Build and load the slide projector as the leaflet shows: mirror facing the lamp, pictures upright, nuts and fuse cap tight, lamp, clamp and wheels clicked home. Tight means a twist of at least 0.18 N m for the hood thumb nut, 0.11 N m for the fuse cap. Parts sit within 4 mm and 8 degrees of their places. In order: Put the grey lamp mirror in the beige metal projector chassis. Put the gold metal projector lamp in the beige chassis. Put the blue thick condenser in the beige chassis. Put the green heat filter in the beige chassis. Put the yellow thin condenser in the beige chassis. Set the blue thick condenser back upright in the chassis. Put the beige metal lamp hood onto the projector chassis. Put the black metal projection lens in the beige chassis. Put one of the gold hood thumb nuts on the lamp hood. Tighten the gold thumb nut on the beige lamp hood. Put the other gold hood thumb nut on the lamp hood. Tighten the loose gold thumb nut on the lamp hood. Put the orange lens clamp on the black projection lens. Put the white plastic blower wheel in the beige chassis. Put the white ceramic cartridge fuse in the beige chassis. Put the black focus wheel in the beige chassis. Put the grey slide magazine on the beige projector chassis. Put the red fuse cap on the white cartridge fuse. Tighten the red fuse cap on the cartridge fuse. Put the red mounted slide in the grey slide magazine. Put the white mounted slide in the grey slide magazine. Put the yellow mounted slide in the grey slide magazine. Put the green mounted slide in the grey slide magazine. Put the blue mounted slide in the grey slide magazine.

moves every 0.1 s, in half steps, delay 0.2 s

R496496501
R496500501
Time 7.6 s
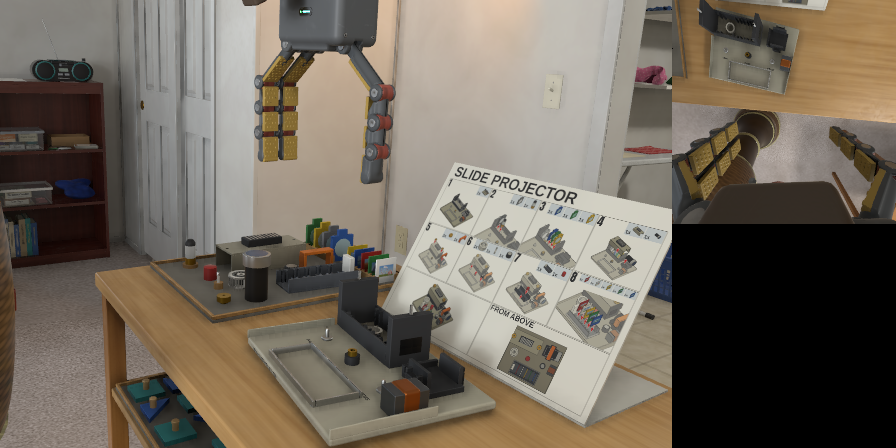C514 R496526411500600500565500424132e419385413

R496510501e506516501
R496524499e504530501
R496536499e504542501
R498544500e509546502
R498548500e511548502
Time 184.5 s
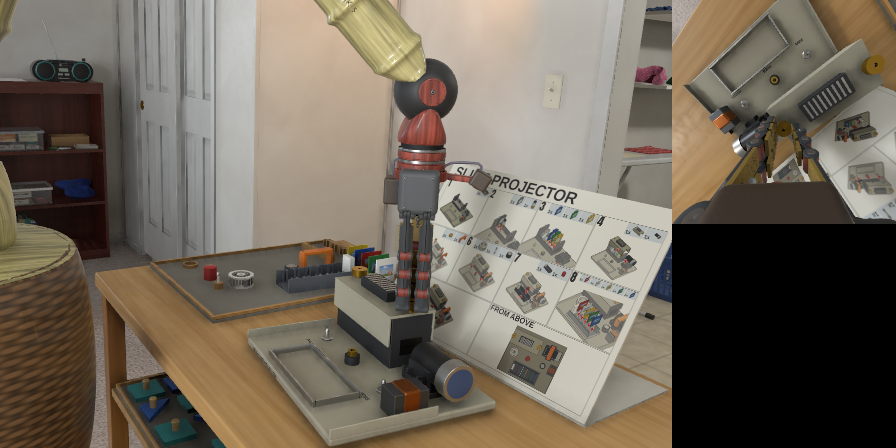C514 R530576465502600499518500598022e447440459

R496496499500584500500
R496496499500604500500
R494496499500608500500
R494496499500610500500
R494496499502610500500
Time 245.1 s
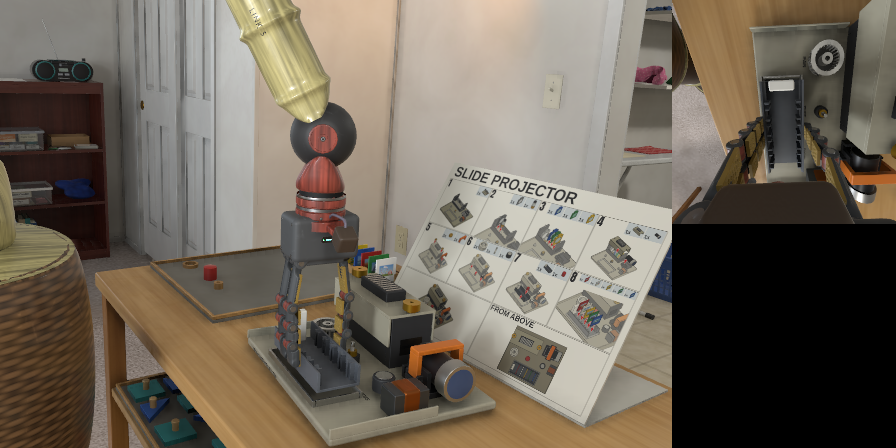C514 R496591453500600500591500542059e437436454

hold
R499498502
R497500505500500502500
R495502505
R495506503
R496508501
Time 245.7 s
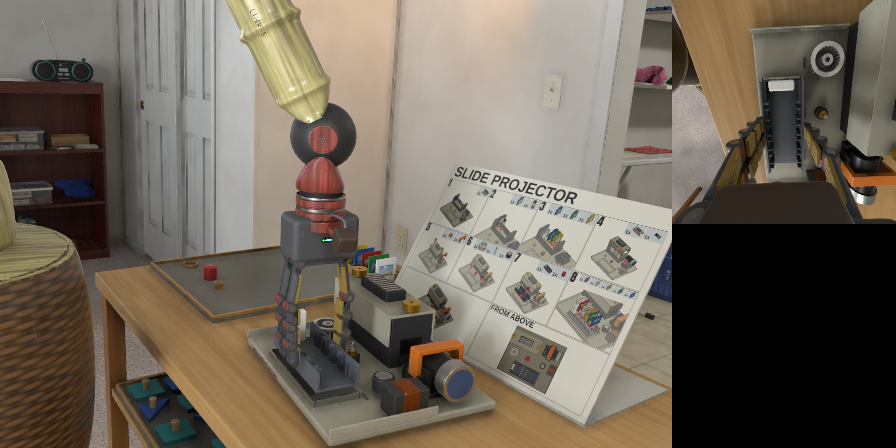C514 R496592453499600500591501542059e437436454

R496508499
R496508499
R498508500
R498508500
R498508500
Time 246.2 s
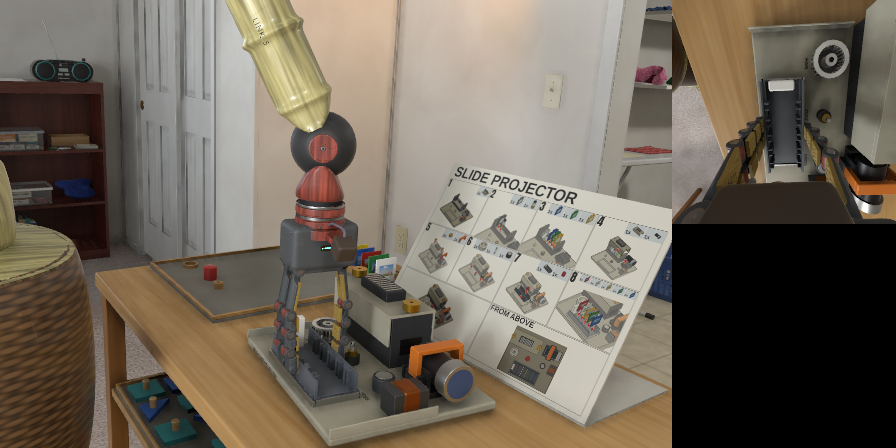C514 R496595454499600500591501542059e439438454

R496508501
R498496500
R496496501
hold
hold
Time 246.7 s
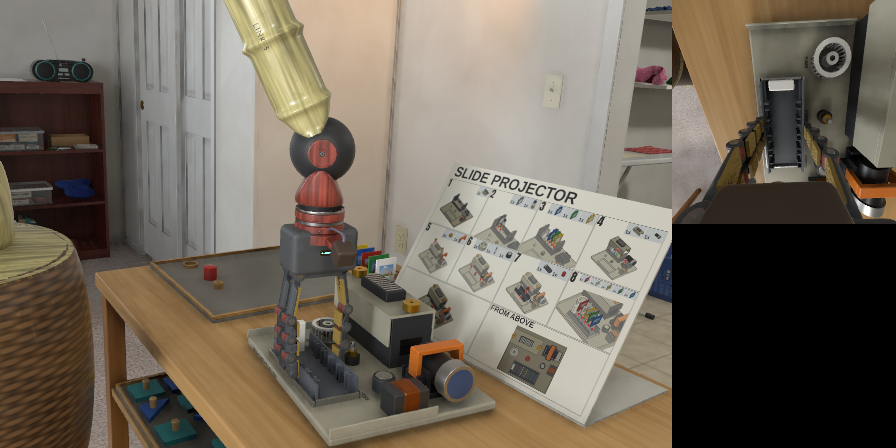C514 R496596454500600500591501542059e439439454

hold
hold
R496496499500500500510
R496496499500500500509
R498496500
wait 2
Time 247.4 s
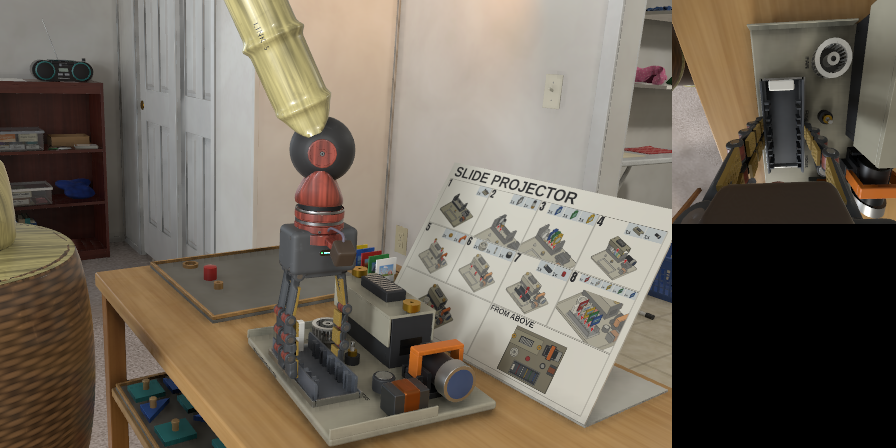C514 R496596454500600500591501542059e439438454

hold
hold
hold
R496490501
R498466500
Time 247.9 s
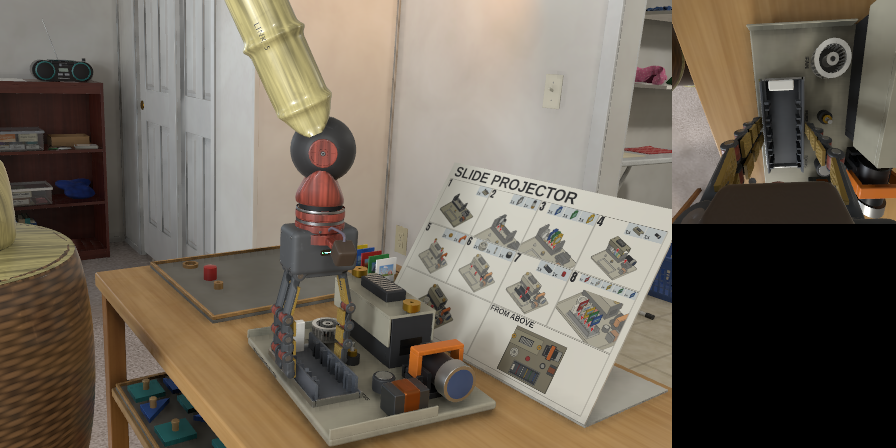C514 R496596454499600500591501542068e439438454

R498444500
R496434501
R489442515500500502469
R470462556
R450484594
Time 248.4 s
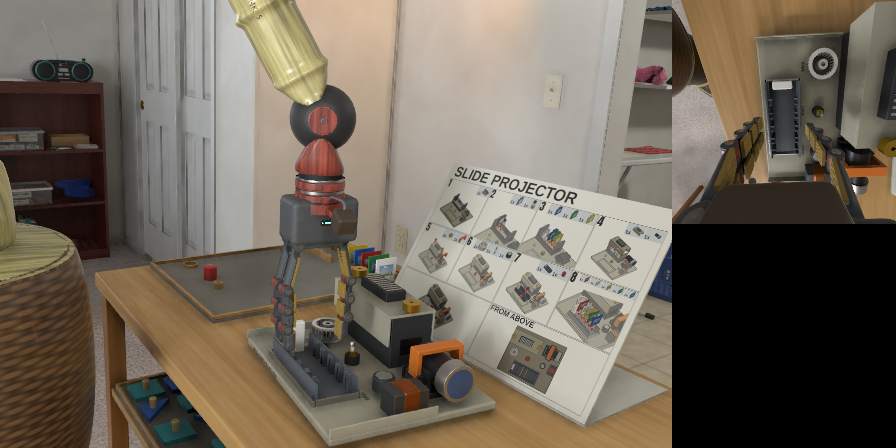C514 R495583455500600500591501542068e431431455

R440498611
R437506614500500500500
R438508611
R438508611
R438508611
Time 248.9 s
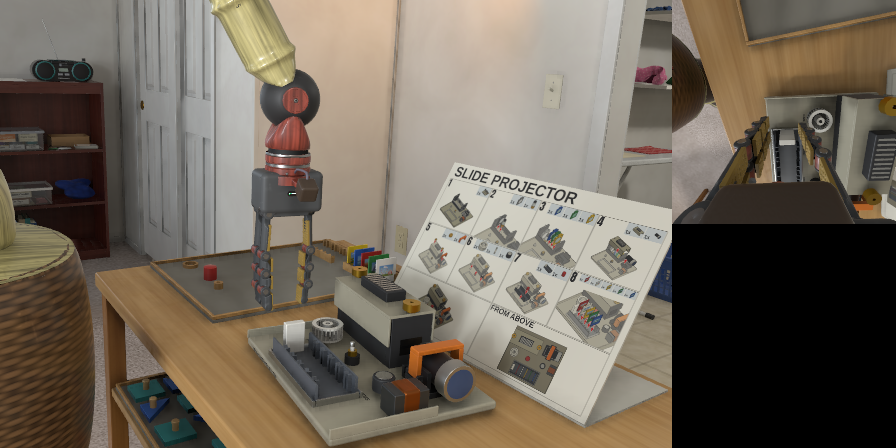C514 R481583483500600498591501542037e423428468

R438508611504502501500
R438508611
R438508611
R440508611
R441510613
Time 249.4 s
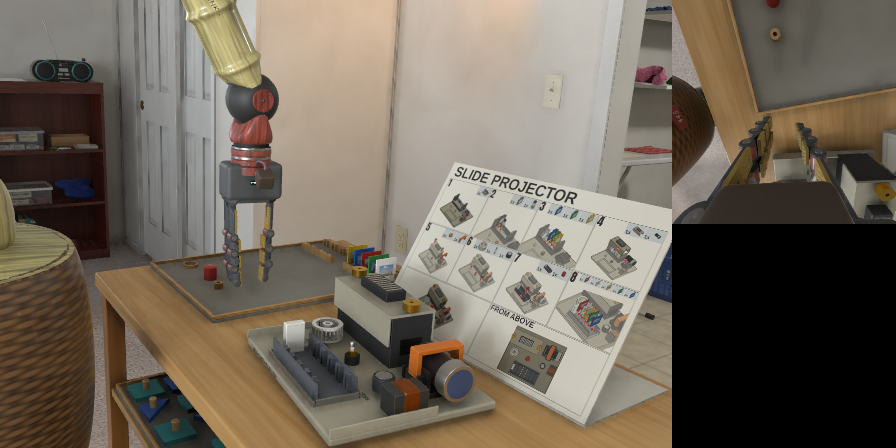C514 R464585514500600498591501541037e417429482

R441508613
R440508609502500501500
R443508604
R450512592
R463518568
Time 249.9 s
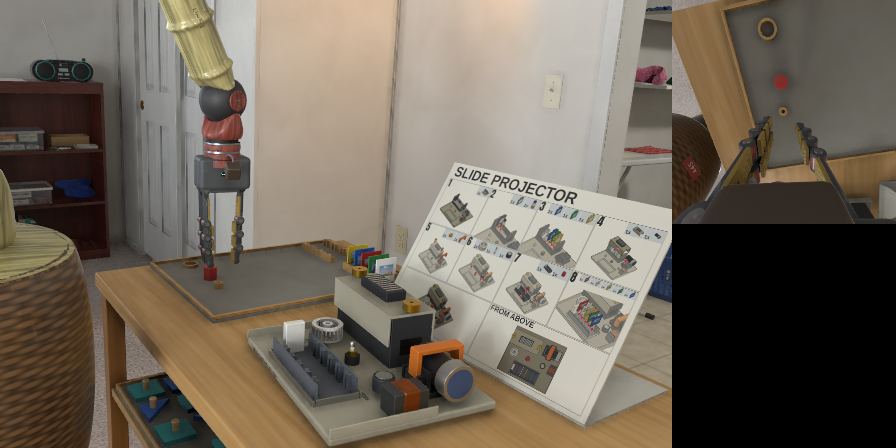C514 R448588544500600498591501541037e411433499

R476520545
R490512519
hold
hold
hold
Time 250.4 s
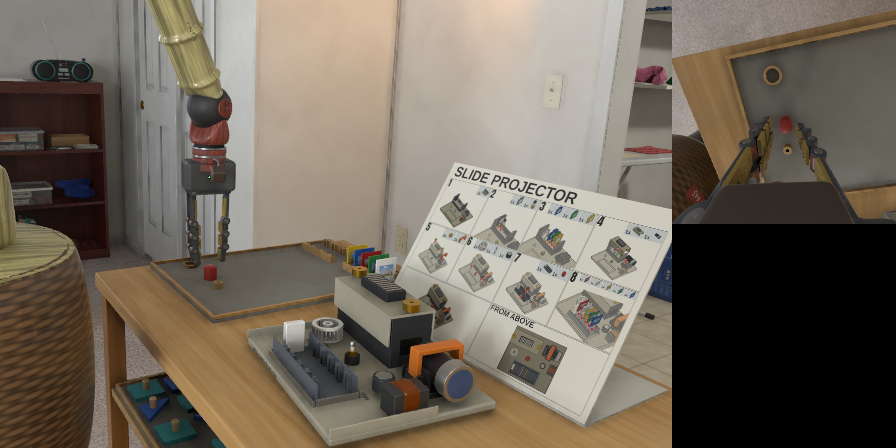C514 R443592555499600498591501541037e410437506

hold
R502512500500502498500
R503524497500504498500
R501526498
R501520498502502500463
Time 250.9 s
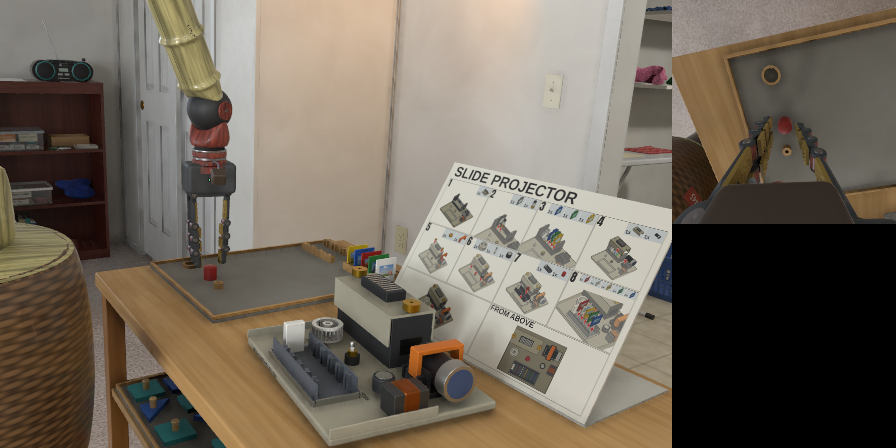C514 R443594555500600499592501540037e410437507

R499510496
hold
hold
hold
hold
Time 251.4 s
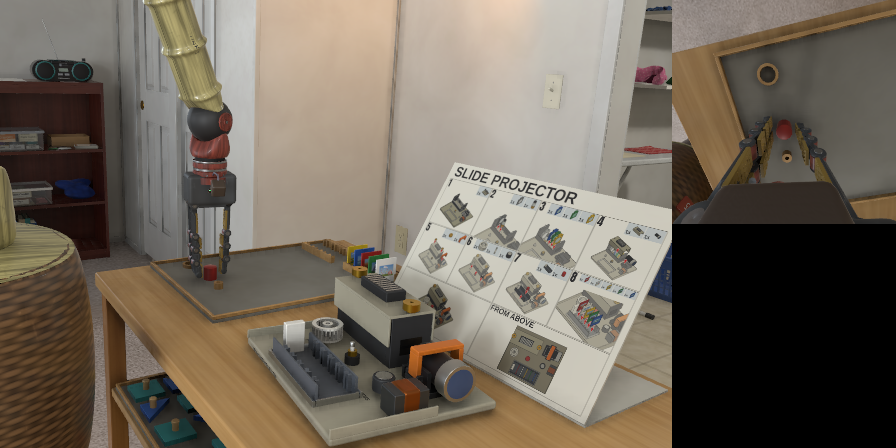C514 R443598555500600499592500539035e412440509

hold
hold
hold
hold
R503494493
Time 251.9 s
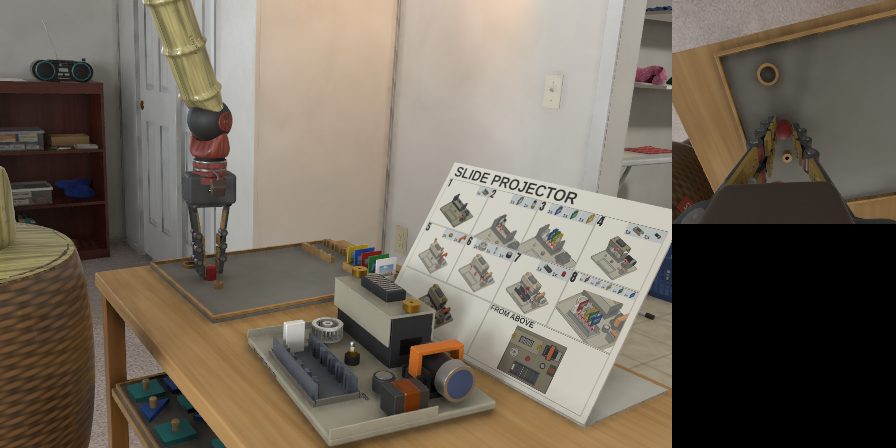C514 R443598555500600499592500539023e412440509

R512474481500496500500
R525452465500490500500
R544452436500484500500
R561468411500480500500
R571480403500476498500
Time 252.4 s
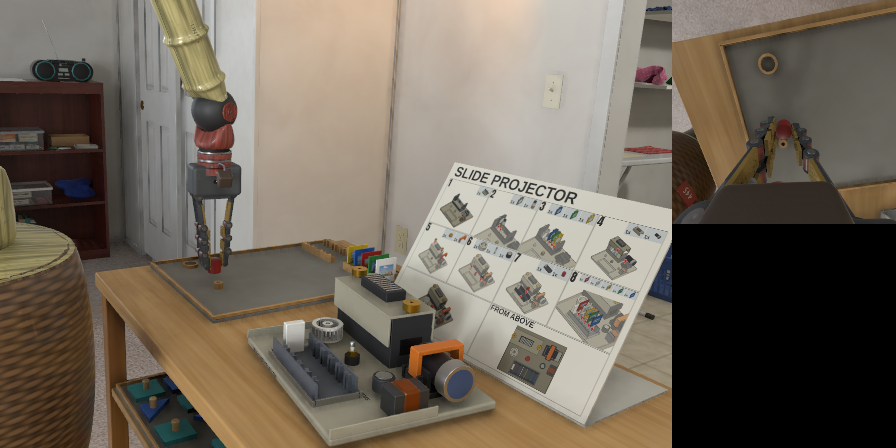C514 R447592550500600500590500544023e412437504

R573484400498474499500
R571486401498470499500
R571486401498468499500
R573484400498468499500
R572484398498468499500
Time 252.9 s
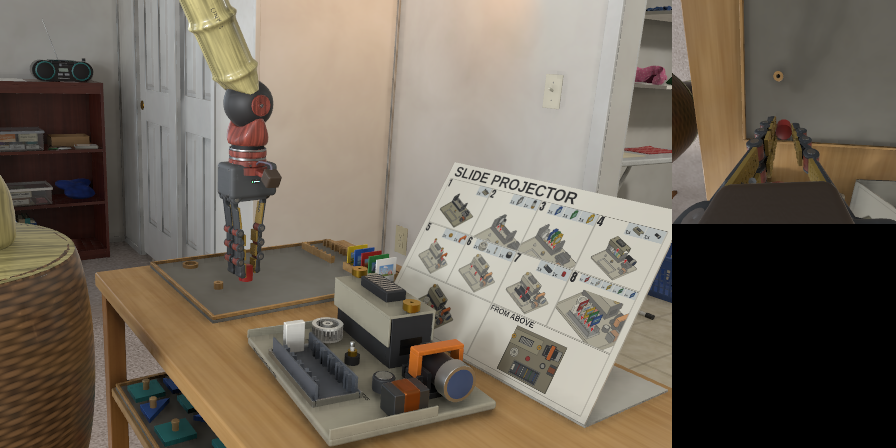C514 R468587521500600500575500567023e420431486

R572486398498468499500
R573486400498468499500
R573486400497468497500
R571486401497468497500
R571484401498470499500
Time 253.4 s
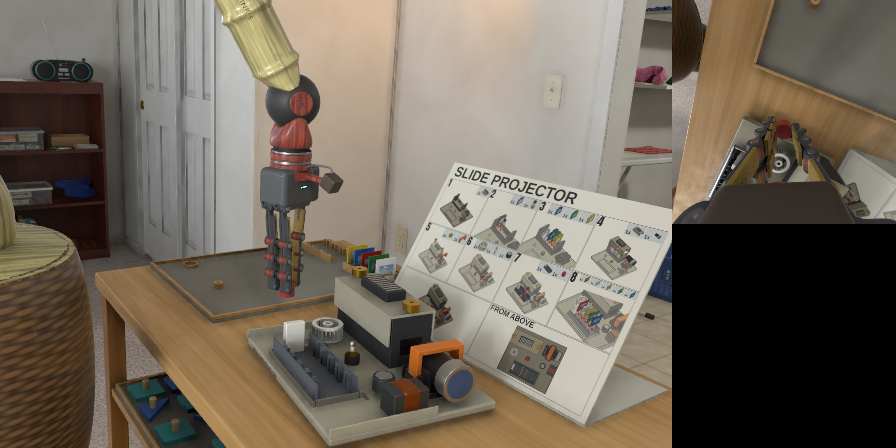C514 R486584497500600501554500584023e426431475

R569486403498474499500
R566492406498476499500
R560502416498480499500
R545516438498486499500
R526528463498492499500
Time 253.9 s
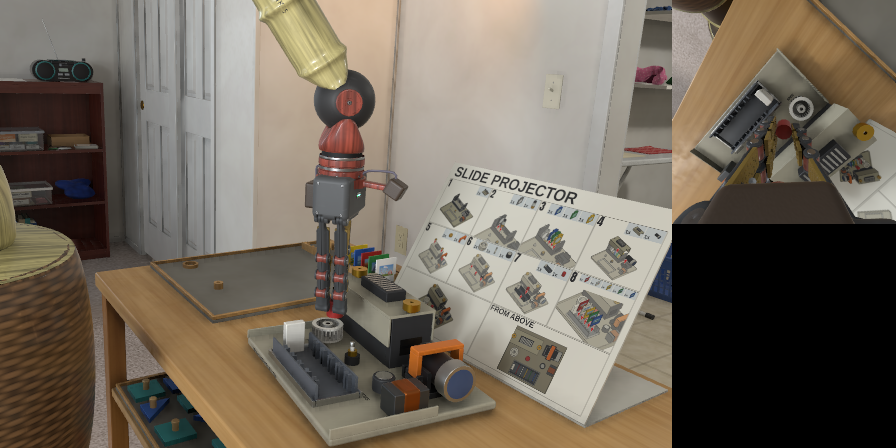C514 R506582469500600501530499595023e437434461

R509520486498496499500
hold
R496496501
hold
hold
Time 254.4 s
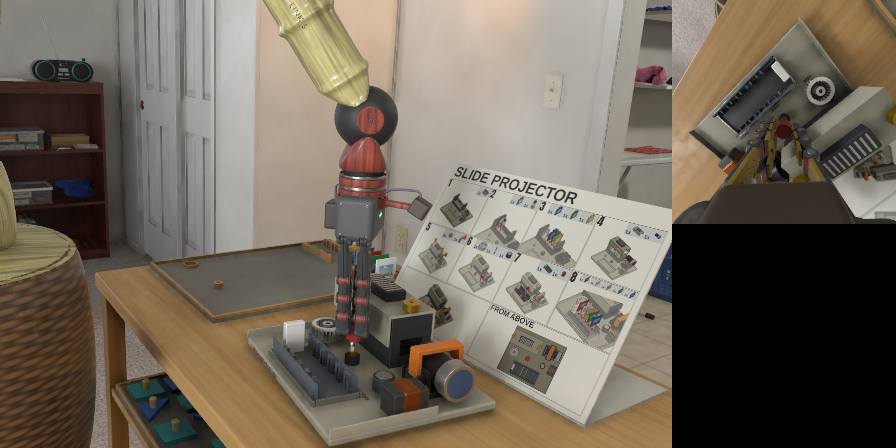C514 R510586464501600500526500597023e441437459

hold
R498500500
R498500500500498498500
R497502503
R496504501
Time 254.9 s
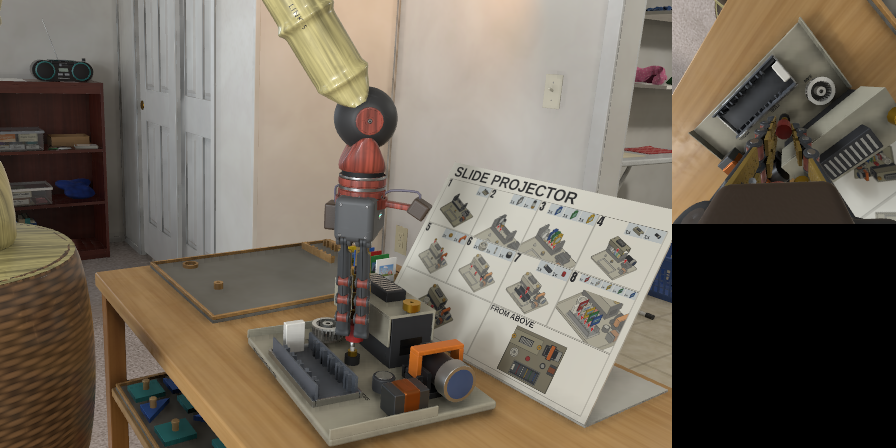C514 R510587464501600500525500597023e441438459

R498508500
R498508500
R498508500
R498508499
R496508499
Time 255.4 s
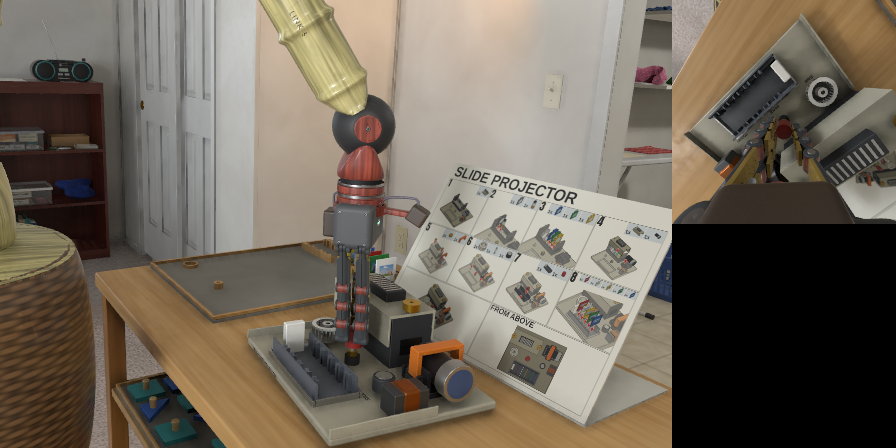C514 R510589464501600499525500597023e443439459

R496508501
R496508501
R498496500
hold
hold
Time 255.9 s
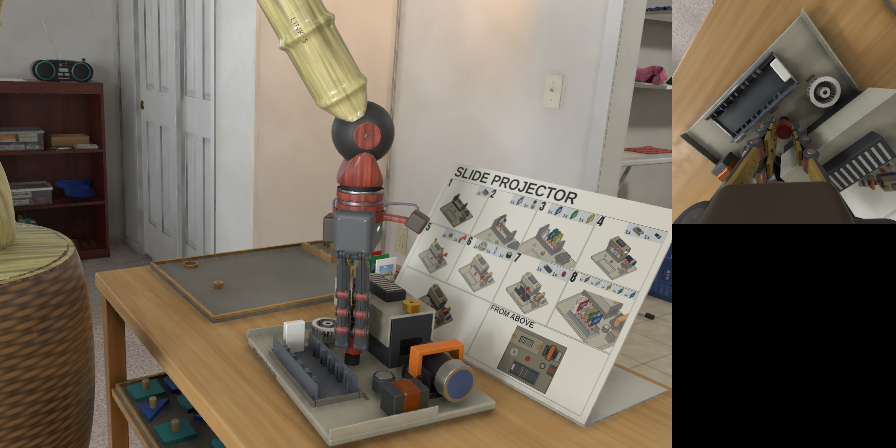C514 R510591464501600500525500597023e443440459

hold
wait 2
R496496501
R494498501
R493498504
hold
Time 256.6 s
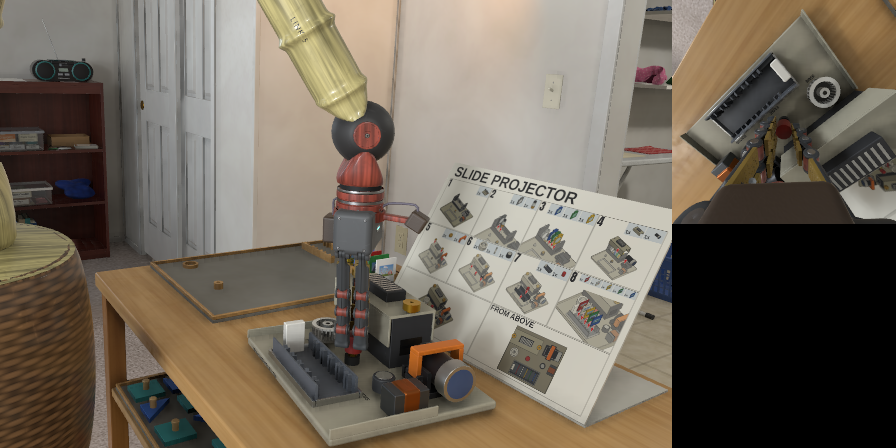C514 R510591464501600499525500597023e443440460

R494498499500502502500
hold
R495498497
hold
R497498497
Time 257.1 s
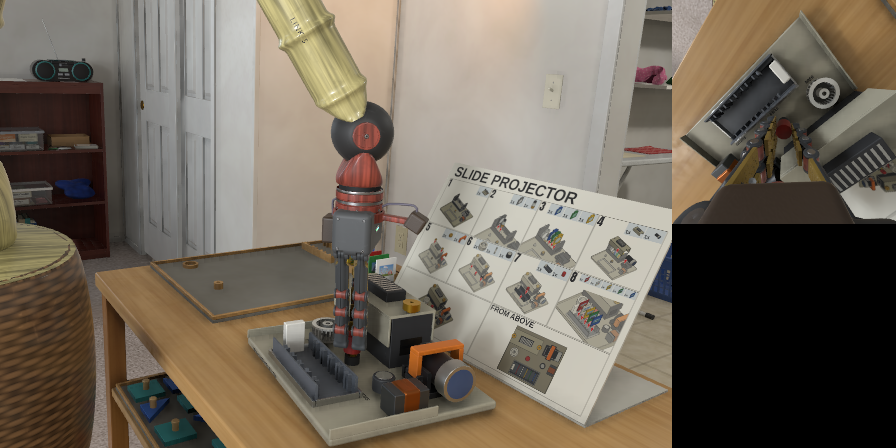C514 R509591464501600500526500597023e443440459

R498498499
R498498500
hold
R497498503
hold
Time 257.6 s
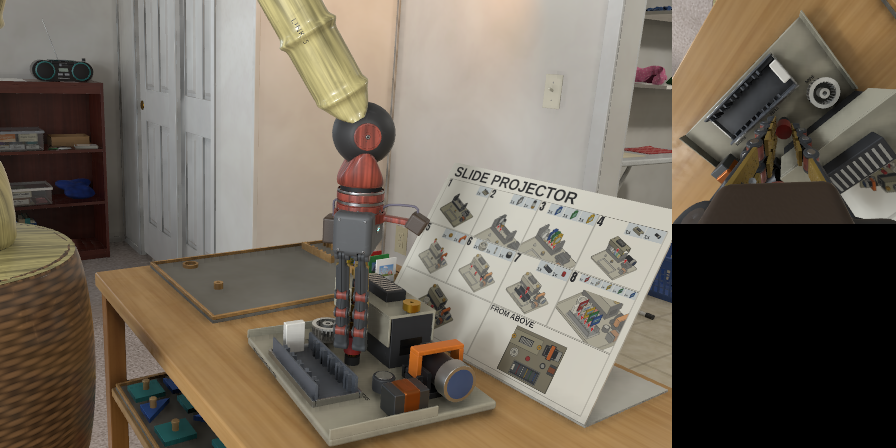C514 R510591464500600500526500597023e444440459

R494496501
hold
R496498499
R496502499
R496506499
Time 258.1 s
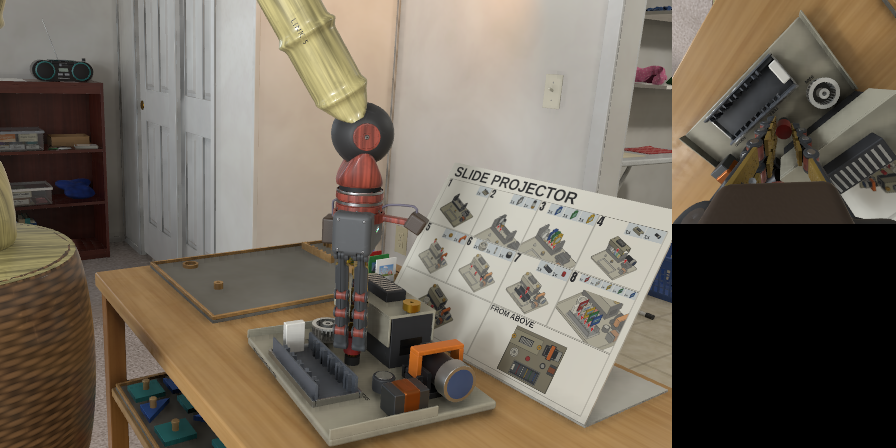C514 R509591464501600500526500597023e444440460

R496508499
R496514499
R498496500500500500500
hold
hold
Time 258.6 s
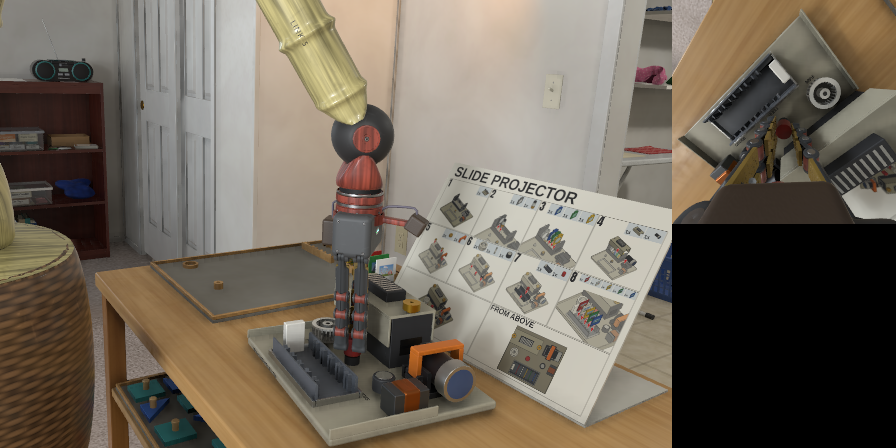C514 R510592464501600500526500597023e444441460

hold
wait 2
R496498499500544500500
R496498499498588500500
R493498497498604500500
R493498497500604500500
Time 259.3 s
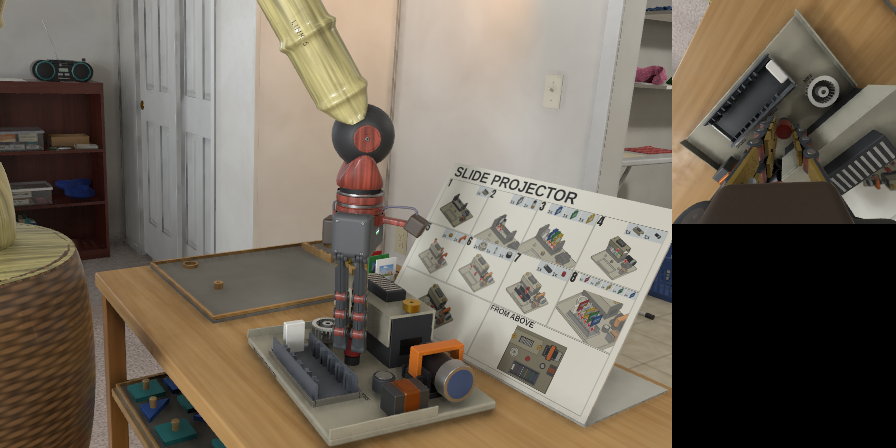C514 R510592464501600500538500592023e444440460

R493498497500606500500
R491498498498606500500
R492498500498606500500
R492498500500606500500
R490498500500606500500
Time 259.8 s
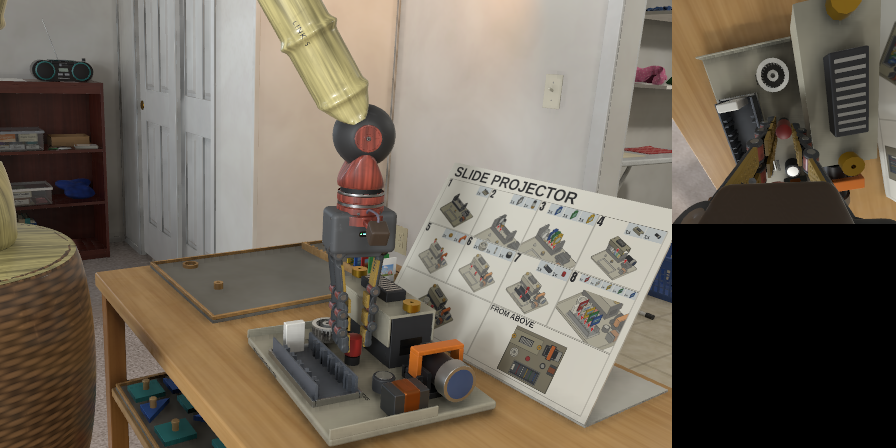C514 R510592464500600499600500509023e444441460

R490498500500606500500
R490498500500604500500
R490498500500604500500
R490498500500606500500
R490498502500600500510
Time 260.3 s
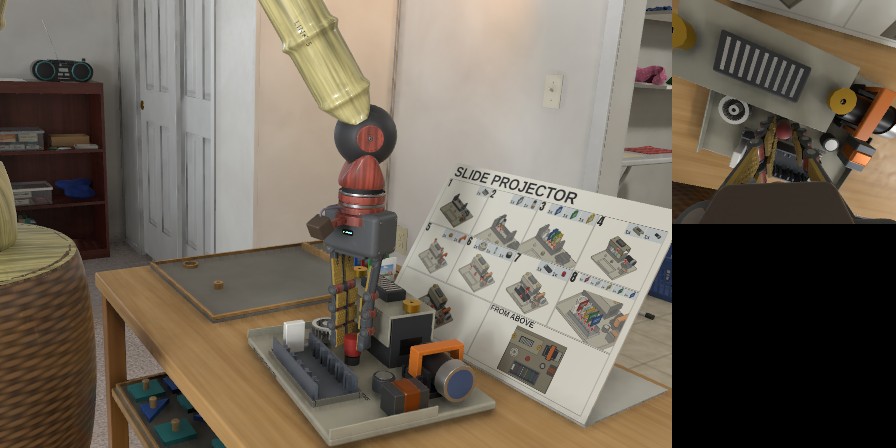C514 R510592464500600499561499421023e444441460

R490498502500562502507
hold
hold
hold
hold
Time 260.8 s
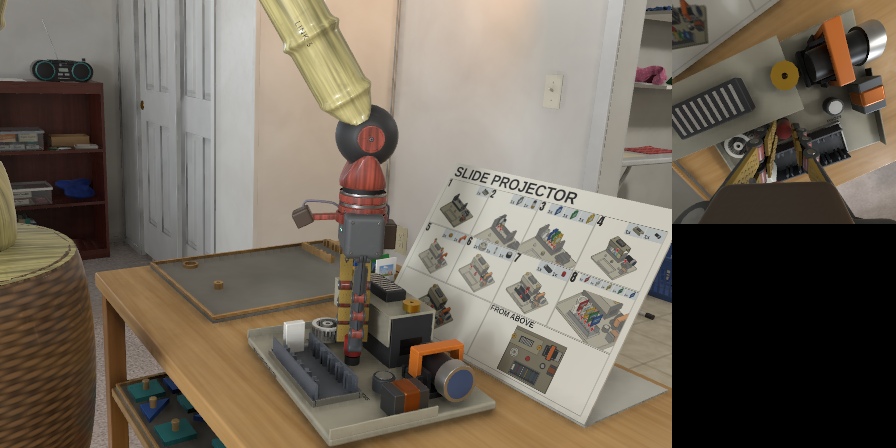C514 R509592464499600499508499400025e444441460

R500496498500492500500
R500498498500456500500
R498498499502416500500
R498496500502398500500
R498496500500394500500
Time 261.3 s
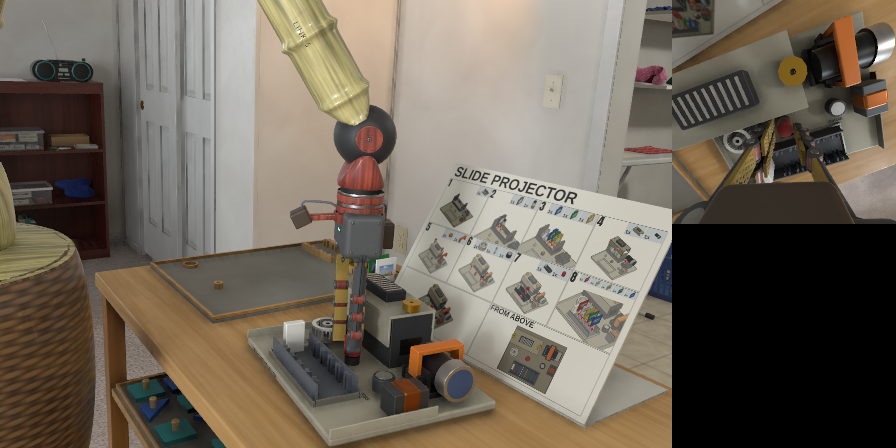C514 R509592465499600499531500405030e444441460

R498496500500394500500
R498496499500394500500
R498496499500394500500
R498496500500394500500
R498496500500394500500
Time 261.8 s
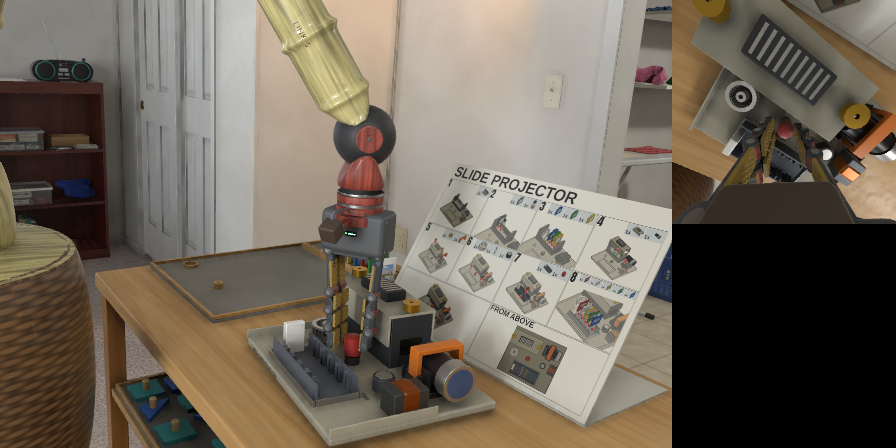C514 R509592464499600499597500474030e444441460

R498498500500394500500
R498498500500396500500
R498496500500396500500
R498496500500394500500
R498496499500402500470
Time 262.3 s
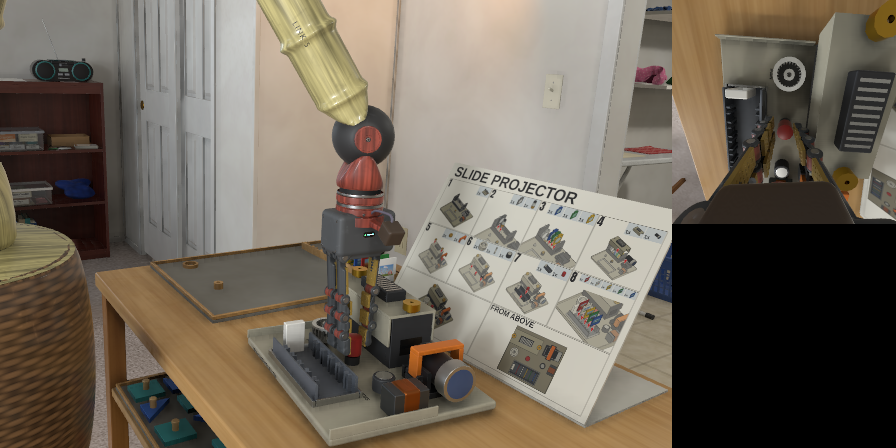C514 R509592464500600498580501560030e444441460

R498496499500440500500
R498496500500478500500
hold
hold
hold
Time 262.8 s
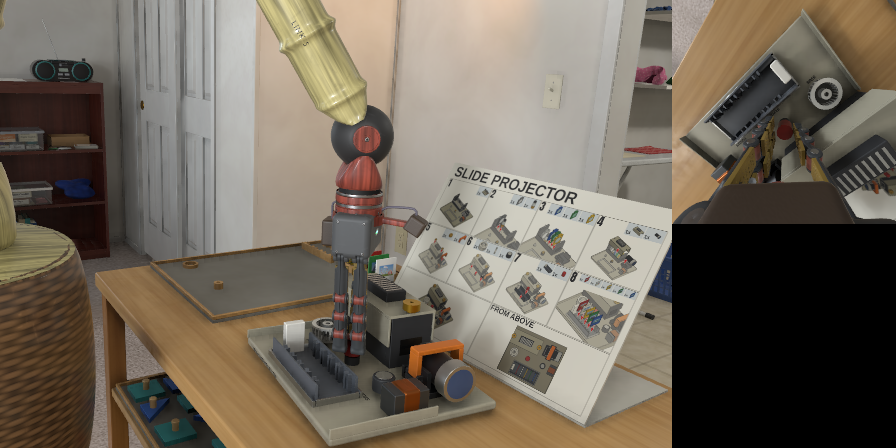C514 R509592464501600499525501597025e444441460

hold
hold
R498496499500508500500
R496496499500544500500
R496496499500584498500
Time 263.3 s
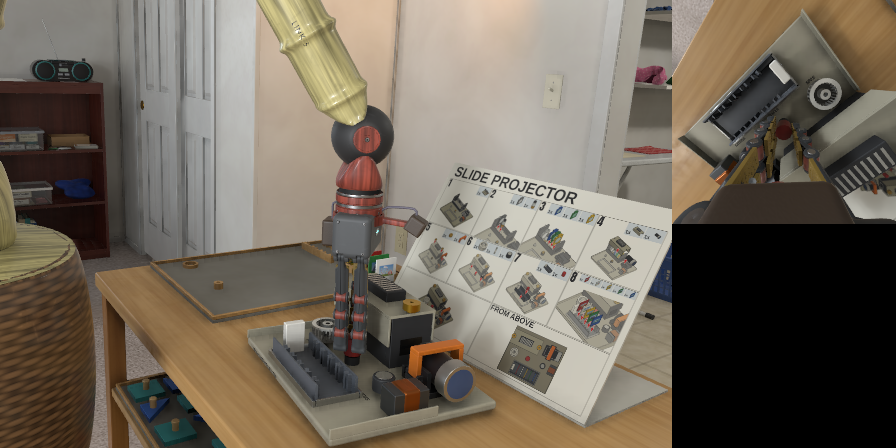C514 R509592464501600499526501597023e444441460

R495496497500604498500
R495496497500608500500
R493496497500608502500
R493496497500608500500
R491496498498608500500
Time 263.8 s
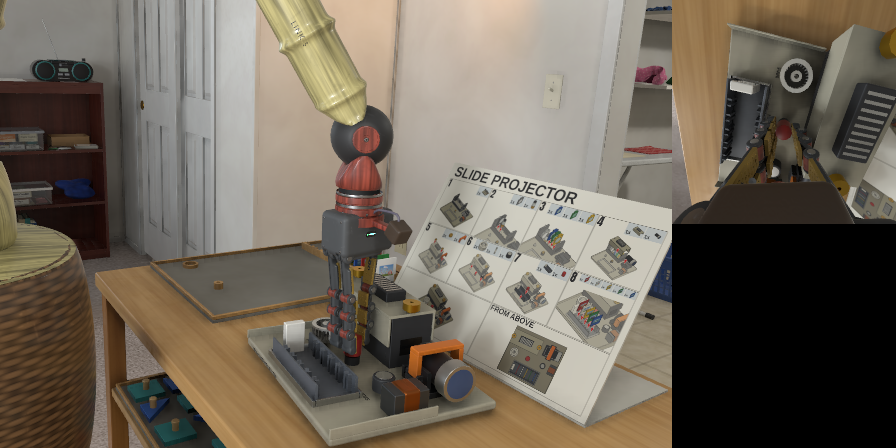C514 R510592465501600499583500556023e444440460

R491496498499606502500
R491496498500606502500
R489496498500608502500
R490496500500608502500
R490496500500608502500
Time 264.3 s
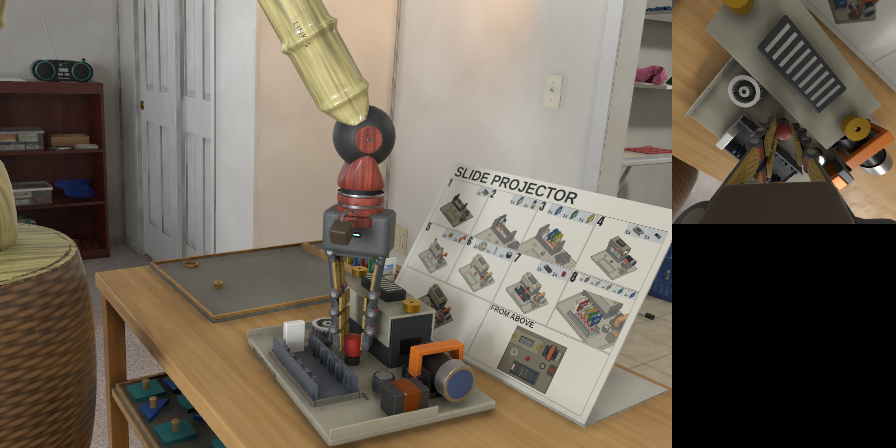C514 R510592464500600499588499452023e444441460

R490496500500608502500
R490496500500600502500
R488496501500564502500
hold
hold
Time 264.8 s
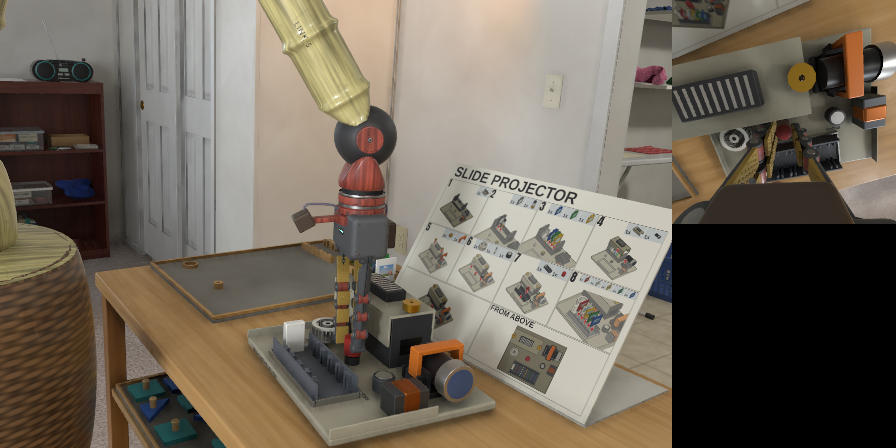C514 R510592464500600499513499401023e444441460

hold
R496496501500500500500
hold
hold
hold
R498498500
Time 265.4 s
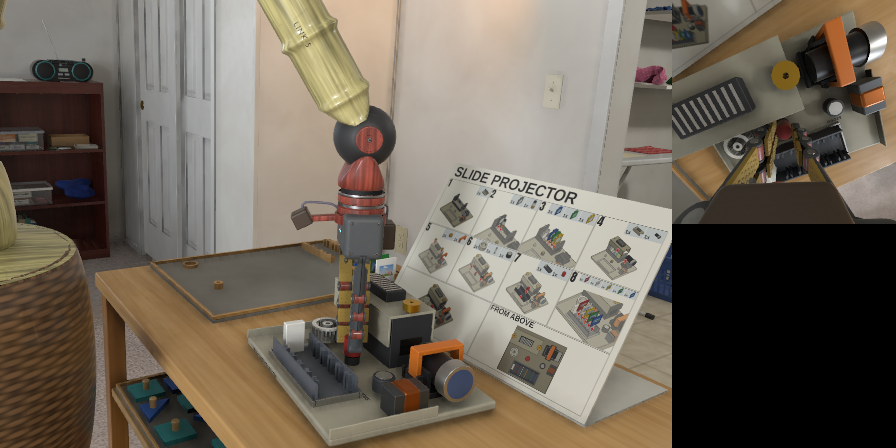C514 R510592464500600499509499400023e444441460

hold
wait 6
R498496500500500500510
R498496500500500500506
hold
hold
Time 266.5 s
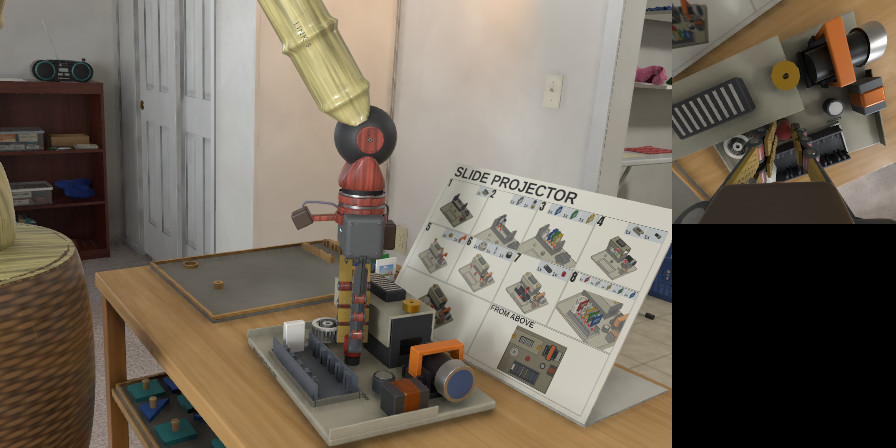C514 R510592464500600499509499400023e445441460

hold
hold
R496496499500496500500
R494496499500462502500
R490496500500420502500
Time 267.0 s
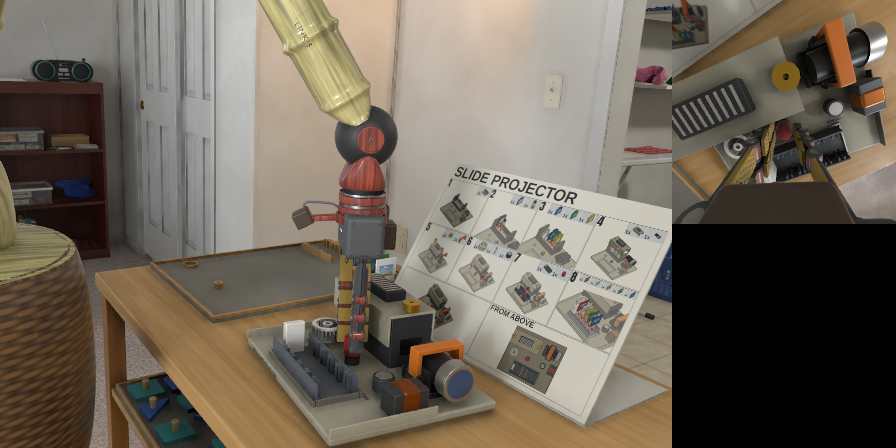C514 R510592464500600499509499400029e445441460

R492496502500398502500
R494496501500394500500
R498498500500394500500
R498498500500394500500
R498498500500394502500
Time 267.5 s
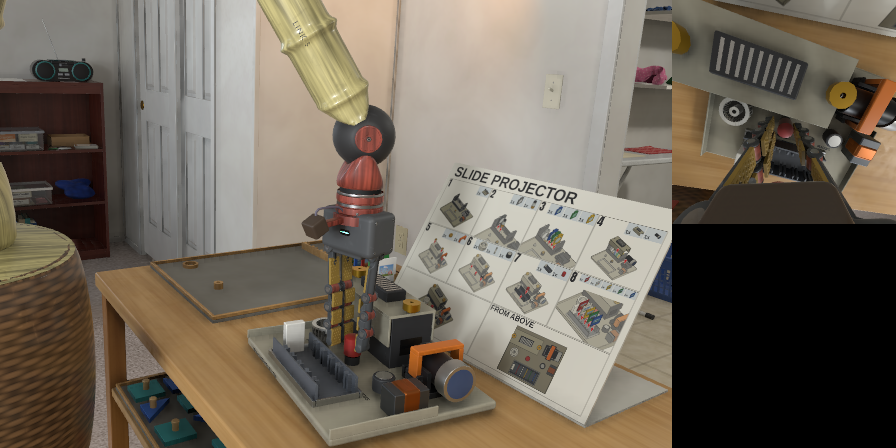C514 R509592464499600499584500445029e444441460

R496496499500394502500
R496496499500396500500
R498496500500396500500
R498496500500394500500
R498498500500394500500
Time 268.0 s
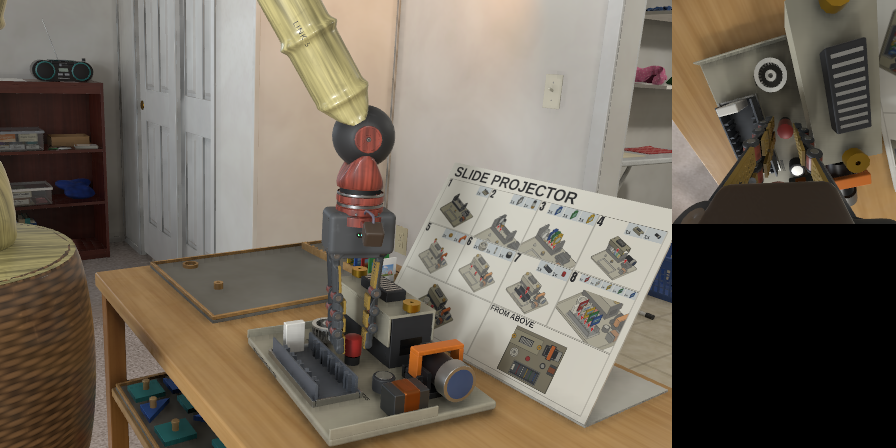C514 R509592464500600498591501540029e444441460

R498496500500394500500
R498496500500400500471
R500496500502436500500
R498496500502476500500
hold
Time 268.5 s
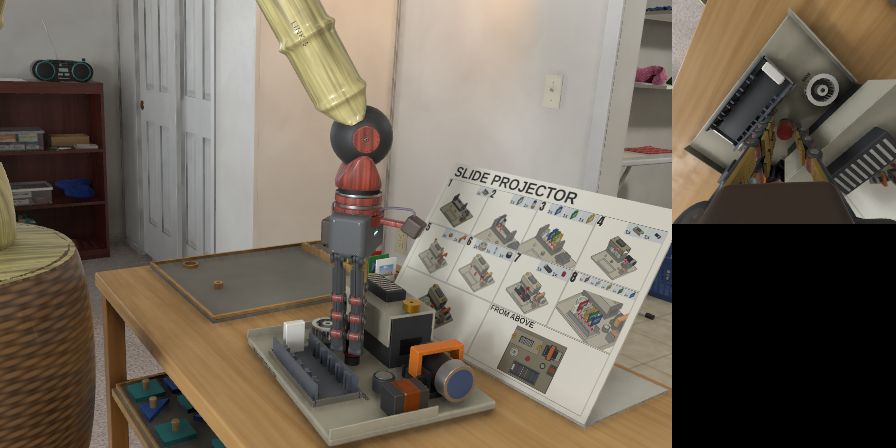C514 R509592464501600499530501595029e444440460

hold
hold
R498496499
hold
R498496499498504500500
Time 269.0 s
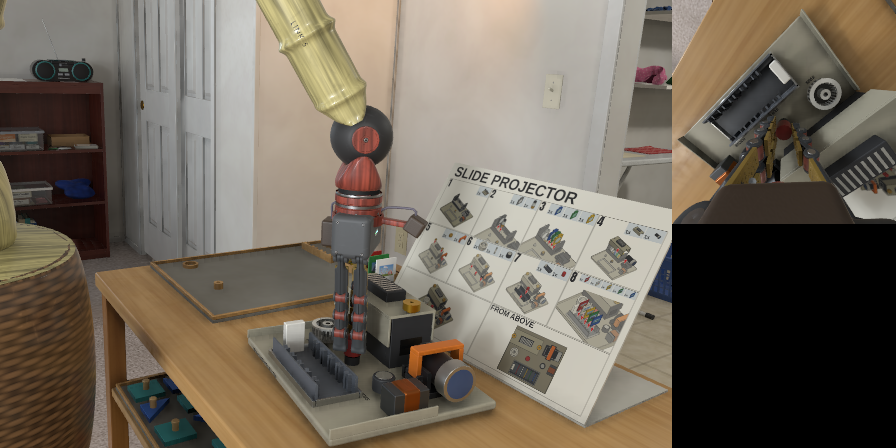C514 R509592464501600500526500597023e444440460

R498496499500540500500
R498496499500582500500
R496496499500602500500
R495496497500606500500
R495496497500606500500
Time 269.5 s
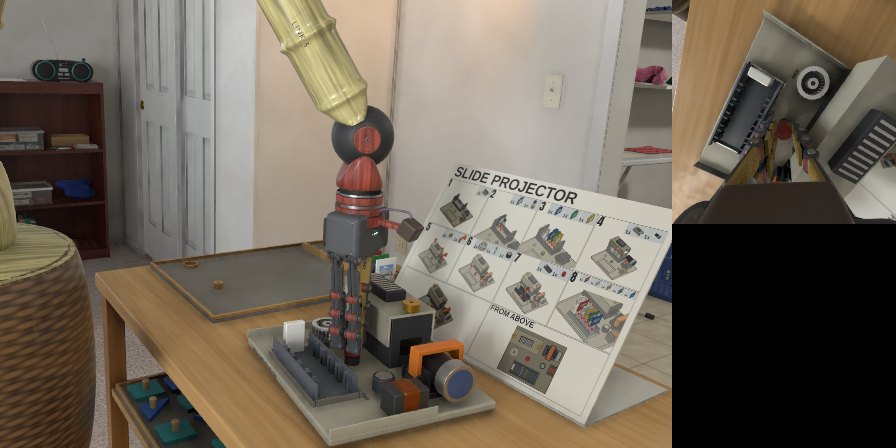C514 R509592465500600499562500579023e444441460

R493496497500606500500
R493496497500606500500
R491496498498606500500
R491496498498608500500
R489496498500608500500
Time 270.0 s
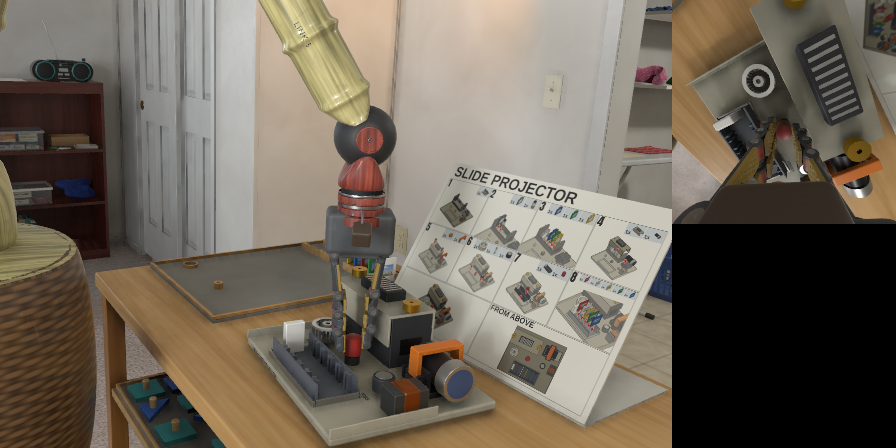C514 R510592465500600499598500482023e444441460

R489496498500606500500
R489496498498606500500
R490496500498608500500
R488496501498602500510
R488496501498566500507
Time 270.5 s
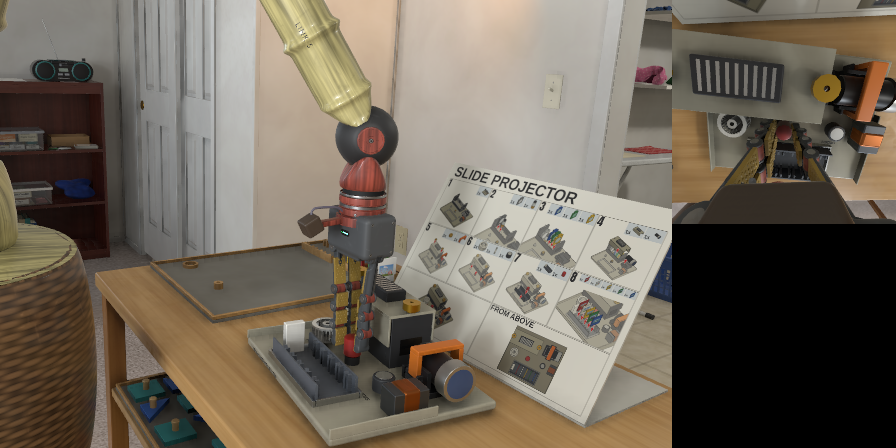C514 R510592464499600500537500407023e444441459

R488496501498526500500
hold
hold
hold
R498498500500494500500
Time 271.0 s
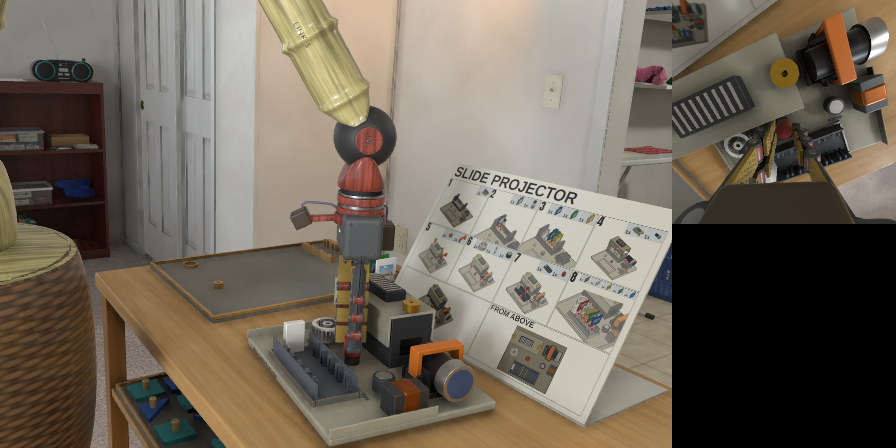C514 R509592464499600500508500400030e444441460

R500500500500460502500
R500498498500420502500
R498496499500398500500
R498494500500394500500
R496496501500394500500
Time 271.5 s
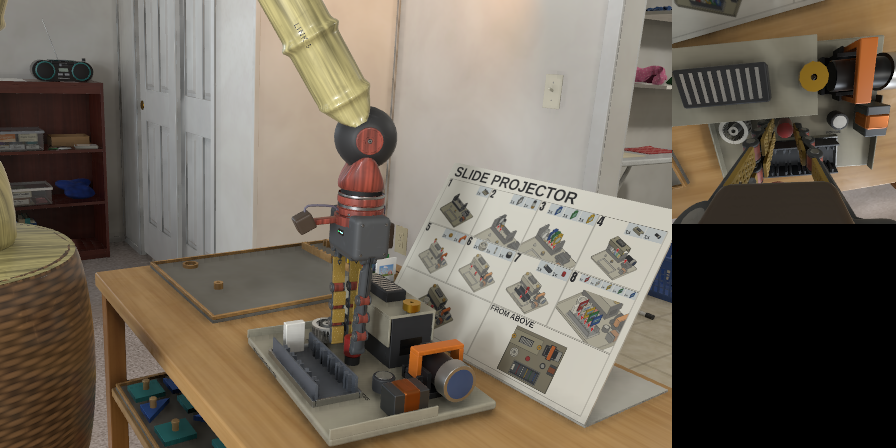C514 R509592464499600499556500417030e445441460

R498498500500394500500
R498498500500394500500
R498496500500394500500
R498496499500396500500
R498496499502396500500
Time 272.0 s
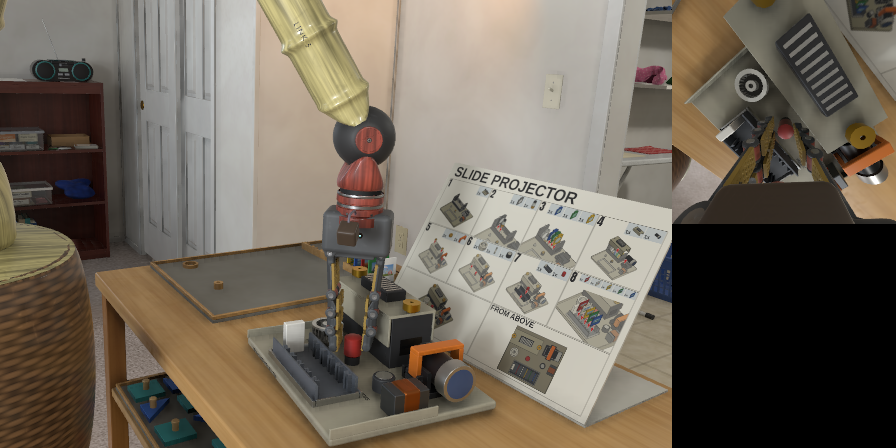C514 R509592464499600498600501502030e444441460

R498496500502394500500
R498496500500394500500
R500496500500394500500
R500496500500400500470
R498496500500436498500
